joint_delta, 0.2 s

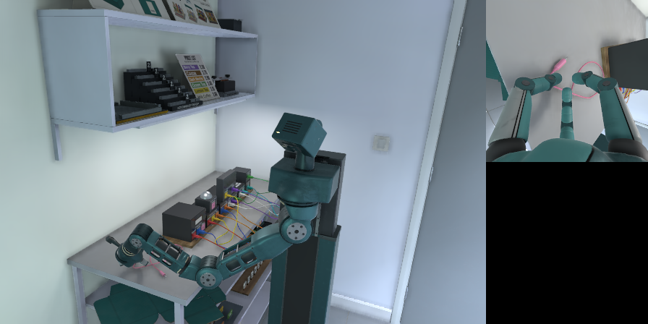R joints 69 48 78 -17 -88 124, 156 -596 888, -67 -33 -67, -69 63 37, 20, tips 0 -19 152, 16 9 152, -16 9 152. Torso joints 515. Base. Camera 1093 249 1671, -88 -38 -30, -41 91 4

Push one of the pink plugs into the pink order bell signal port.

R506507453484542502501t500500500i500500500m499500500 B500500500
